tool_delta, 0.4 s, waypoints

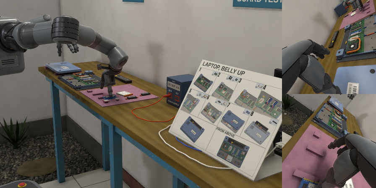R -168 464 1694, -6 99 8, -36 -10 93, 70, tips 17 -12 122, 29 105 124, 6 44 75, -13 40 67. L -469 367 2239, 24 97 -11, -87 26 42, 96, tips 17 13 122, 29 -106 123, 6 -107 125, -18 -107 121. Base. Camera 490, 0 27 96, 100 0 0

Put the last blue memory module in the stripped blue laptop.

R490497507500500500500t500500500i500500500m500500500r500500500 L500500500500500500500 B500500500
